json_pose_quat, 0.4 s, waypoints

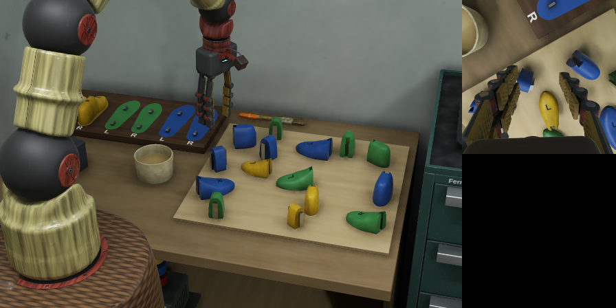R 668 -102 918, 1 4 -100, 89 -46 -1, 57. Base. Camera -886 -600 1822, 81 24 -53, 27 -96 -2
{"arm": {"position": [0.668, -0.102, 0.918], "rotation": [0.012, -0.855, -0.519, -0.015], "gripper": 0.057}, "base": [0.000, 0.000, 0.000]}

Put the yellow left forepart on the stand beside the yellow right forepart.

{"arm": {"position": [0.632, -0.220, 0.897], "rotation": [0.013, -0.771, -0.636, -0.015]}}
